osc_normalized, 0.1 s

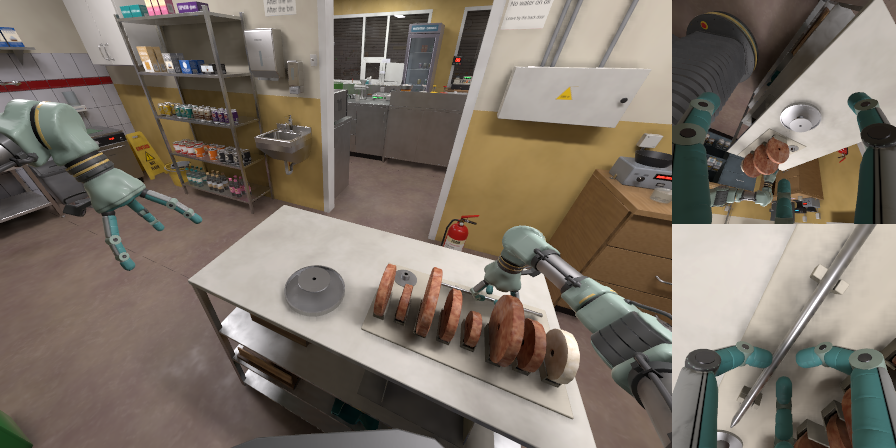R 568 -495 36, 6 -3 -100, -88 47 -7, 29, tips 0 -22 133, 19 11 133, -19 11 133. L 545 350 332, -1 -37 -93, 76 60 -25, 142, tips 0 82 147, 71 -41 147, -71 -41 147. Base. Camera 115 -5 649, 82 -4 -57, -5 -100 0

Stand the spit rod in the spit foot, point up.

[0.001, -0.001, -0.004, 0.000, 0.000, 0.000, 0.59, 0.000, 0.000, 0.000, 0.000, 0.000, 0.000, 0.000, 0.000, 0.000, 0.000, 0.000, 0.000, 0.000, 0.000, 0.000, -1.00, 0.000, 0.000, 0.000, 0.000, 0.000, 0.000, 0.000, 0.000, 0.000, 0.000, 0.000, 0.000]
